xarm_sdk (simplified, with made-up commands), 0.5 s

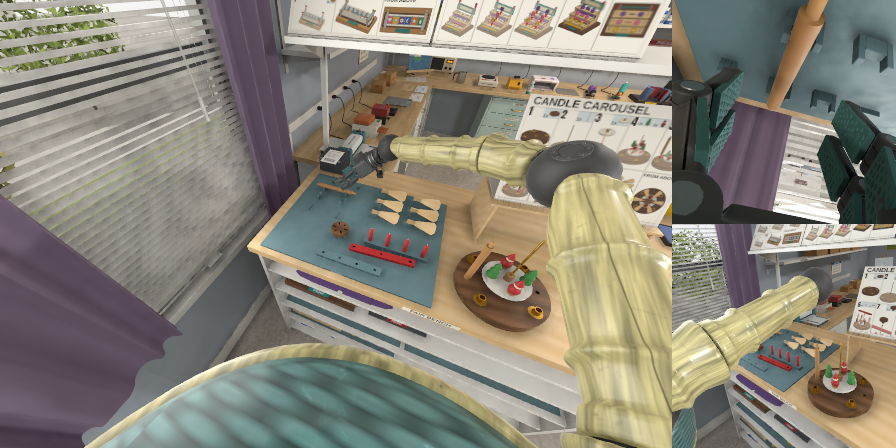R 877 297 97, 0 69 -72, -100 1 1, 70. Camera 126 30 660, 64 26 -72, 38 -93 0
arm.set_servo_cartesian([877.5, 297.4, 96.9, 179.3, 43.6, -91.0])
arm.set_gripper_position(530)

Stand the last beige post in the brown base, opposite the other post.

arm.set_servo_cartesian([880.2, 303.4, 93.0, 180.0, 44.4, -91.0])
